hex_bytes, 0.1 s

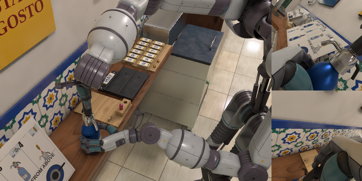R -164 718 736, -1 100 0, -24 -1 97, 27, tips 21 34 153, 33 81 155, 9 81 154. L -165 911 736, -85 20 50, 51 1 86, 69, tips 22 -13 153, 30 -101 154, 6 -103 155. Base. Camera 1021, 2 67 74, 100 -3 0

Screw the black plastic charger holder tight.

7FC8007F680A7FD7A9C818008008008028158038008188008008008008008008008B6800800800800800800800800800800800800
